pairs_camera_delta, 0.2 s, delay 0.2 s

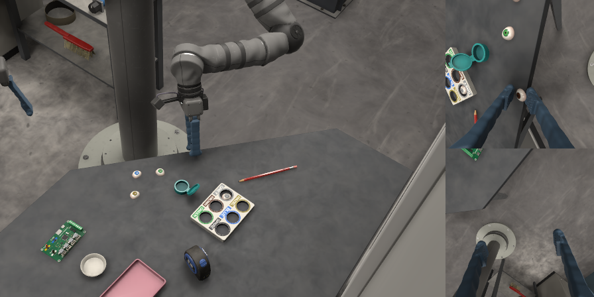R -539 -83 1341, -7 61 79, -95 19 -23, 124. L -80 -1 1544, 4 88 47, -26 -45 86, 22. Camera 2048, 7 -60 -79

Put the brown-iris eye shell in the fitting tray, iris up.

R: position x=+0 y=+0 z=+0 | L: position x=+0 y=+0 z=+0 grip=-11
